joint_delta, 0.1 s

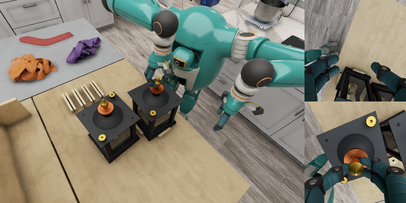R joints 121 39 -77 87 -64 95 -65, 419 6 300, 0 0 -100, 77 -64 0, 18, tips 0 -18 145, 12 17 146, -12 17 146. L joints 108 81 -77 106 -68 97 49, 422 277 267, 0 0 -100, 100 0 0, 59, tips 0 38 145, 12 -38 147, -12 -37 147. Torso joints 479. Base. Camera 827 197 770, -53 -27 -80, -53 85 7

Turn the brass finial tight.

R535506451499532470773485t500526487i500479491m500480492 L501500501500500501501501t500501500i500499500m500500500
